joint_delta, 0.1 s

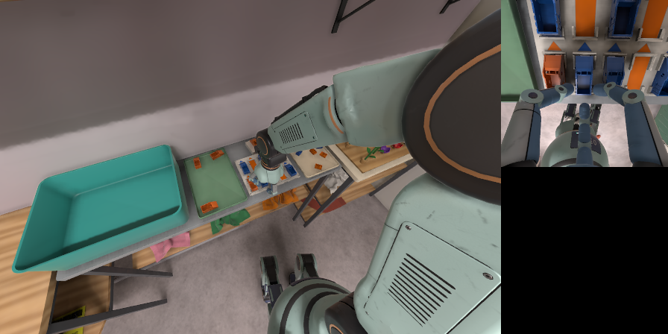R joints -20 9 124 -7 34 125, 345 129 32, 4 1 -100, -16 -99 -1, 33, tips 0 -27 146, 21 11 145, -19 11 146. Torso joints 174. Camera 50 206 592, 56 -3 -83, -6 -100 0

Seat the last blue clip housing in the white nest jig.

R501502500500499499509t500498500i507505503m497501500
